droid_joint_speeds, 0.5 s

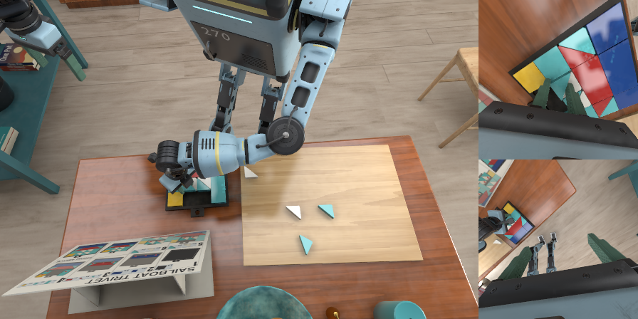R joints 137 54 -88 101 109 -107 51, 461 -294 408, 0 0 -100, 0 -100 0, 110. L joints 87 7 -83 72 64 -86 -42, 511 2 35, 0 1 -100, -96 29 0, 30. Torso joints 440. Camera 748 328 918, -40 -20 -89, -41 91 -2

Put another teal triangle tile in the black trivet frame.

[0.00, 0.00, 0.00, 0.00, 0.00, 0.00, 0.00, 0.00, 0.00, 0.00, 0.00, 0.00, 0.00, 0.00, 0.00, 0.61, 0.000]
